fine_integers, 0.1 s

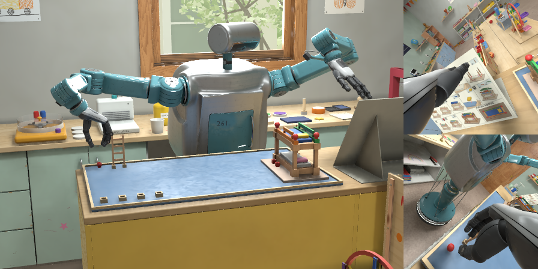R 256 -567 98, -1 1 -100, -6 100 1, 26, tips 15 26 124, 24 68 125, 7 68 125. L 579 224 240, 0 0 -100, -97 -23 0, 30, tips 55 -104 75, 27 -143 97, 4 -153 102. Base. Camera 2159 -974 591, -89 38 -24, 39 92 -1
25634,-56701,9782,962,-31352,-82,2644,1473,2643,12409,2380,6793,12515,657,6781,12537,57864,22373,23982,-24636,19472,19,2954,5512,-10367,7464,2680,-14313,9711,448,-15329,10195,0,0,0

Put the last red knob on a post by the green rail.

25684,-56804,5882,963,-31388,43,2634,1496,2693,12416,2377,6735,12513,655,6786,12534,57877,22359,24012,-24632,19469,24,2914,5513,-10361,7471,2679,-14310,9770,470,-15290,10143,-5,-12,-1
